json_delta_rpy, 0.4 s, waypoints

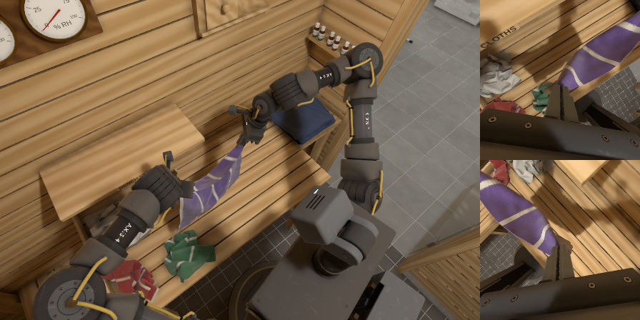R 481 -200 406, 26 27 -93, 74 -67 1, 2. L 499 65 405, 21 -31 -93, -84 -55 0, 3. Base. Camera 122 238 1189, 34 -41 -85, -75 -66 2

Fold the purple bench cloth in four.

{"right": {"position": {"x": -0.5, "y": -0.4, "z": 21.2}, "rotation": {"roll": 0.0, "pitch": 0.0, "yaw": 0.1}, "grip": 0.00}, "left": {"position": {"x": -0.3, "y": -0.3, "z": 21.3}, "rotation": {"roll": 0.0, "pitch": 0.0, "yaw": -0.1}, "grip": 0.01}}
